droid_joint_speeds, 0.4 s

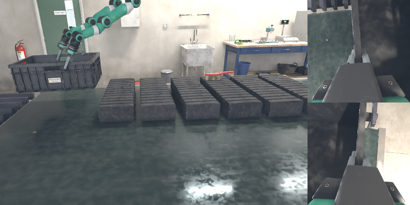R joints -7 53 24 -18 -54 39, 587 -189 360, 44 -20 -88, -41 -91 0, 18. L joints 10 55 21 20 -54 -42, 584 232 360, 43 -20 -88, -41 -91 1, 18. Torso joints 565. Base. Camera 790 1953 702, -45 -81 -37, -87 49 -2

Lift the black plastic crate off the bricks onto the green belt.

[0.00, 0.17, -0.42, -0.06, 0.23, 0.11, 1.00, 0.00, 0.06, -0.15, 0.02, 0.08, -0.04, 0.99, -0.093, 0.000, 0.000, 0.000]
